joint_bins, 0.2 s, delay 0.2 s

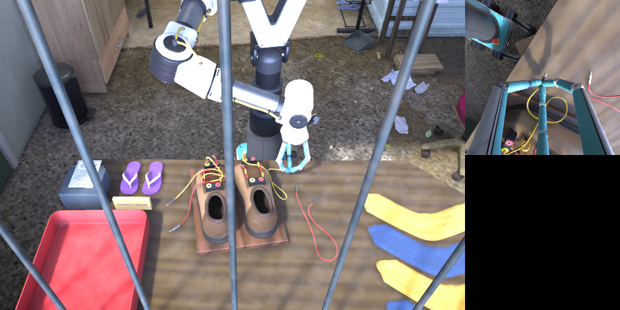R joints 88 26 -110 99 -96 70 -103, 441 -15 842, 0 0 -100, 100 -4 0, 1, tips 0 -9 198, 3 3 199, -6 4 198. Torso joints 398. Base. Camera 1298 -304 1835, -69 8 -72, 14 99 -2

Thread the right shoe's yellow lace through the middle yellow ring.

141 132 137 135 141 141 174 0 128 128 128 128 128 128 128 128 128 128 128 128 128
